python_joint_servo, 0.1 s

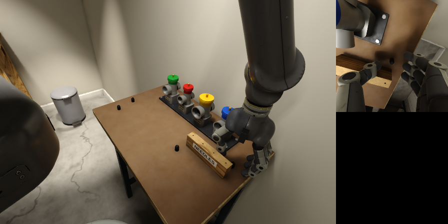R joints 17 51 -17 107 23 30 27, 502 -271 49, 1 -2 -100, 0 -100 2, 55, tips 0 -40 176, 30 38 178, 0 38 178, -30 38 178. Torso joints 886. Camera 118 -279 458, 65 45 -61, 58 -81 3
arm.servo_j([0.298, 0.897, -0.299, 1.861, 0.399, 0.520, 0.464])
arm.gripper.move(0.055)
arm.move_thumb(0.000, -0.040, 0.176)
arm.move_index(0.030, 0.038, 0.178)
arm.move_middle(0.000, 0.038, 0.178)
arm.move_ring(-0.030, 0.038, 0.178)
torso.move(0.886)

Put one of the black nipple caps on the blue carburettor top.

arm.servo_j([0.312, 0.929, -0.284, 1.848, 0.415, 0.495, 0.463])
arm.gripper.move(0.033)
arm.move_thumb(0.000, -0.028, 0.176)
arm.move_index(0.030, 0.026, 0.178)
arm.move_middle(0.000, 0.026, 0.178)
arm.move_ring(-0.030, 0.025, 0.178)
